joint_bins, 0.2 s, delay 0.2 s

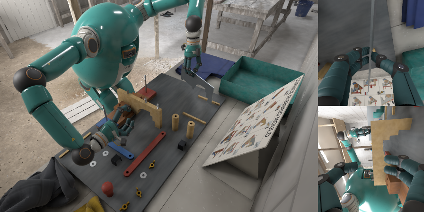R joints 40 100 -54 82 18 90 -129, 410 -386 126, 15 99 -1, -1 0 -100, 48, tips 0 -33 130, 12 32 131, -12 32 131. L joints 135 47 -97 96 -75 67 134, 524 -2 132, 13 -13 -98, 51 86 -4, 0, tips 0 6 144, 12 -7 146, -12 -7 147. Torso joints 379. Base. Camera 785 -827 686, -36 65 -67, 88 47 -2

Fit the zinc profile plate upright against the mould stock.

128 128 128 128 128 128 128 97 128 128 128 128 128 128 128 128 128 128 131 130 130 129 127 127 0 128 128 128 128 128 128 128 129 128 128 128 128 128
